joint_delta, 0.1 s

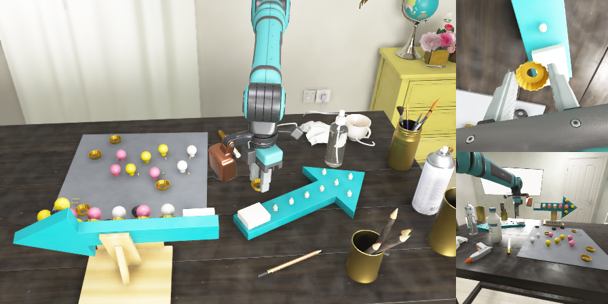R joints -14 9 86 0 85 56, 737 162 116, 0 -1 -100, 67 74 -1, 37. Camera 1551 369 834, -75 -27 -60, -33 94 0

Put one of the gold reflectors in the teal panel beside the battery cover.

R466502515505483539498
